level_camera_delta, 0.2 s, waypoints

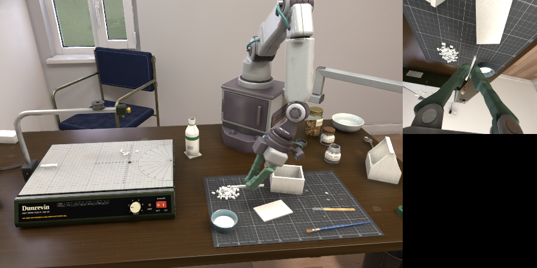R 129 490 653, -43 90 -3, 6 0 -100, 2. Camera 1330, 0 47 88, 100 0 0

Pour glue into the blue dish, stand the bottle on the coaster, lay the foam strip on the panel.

R547516489500488499498
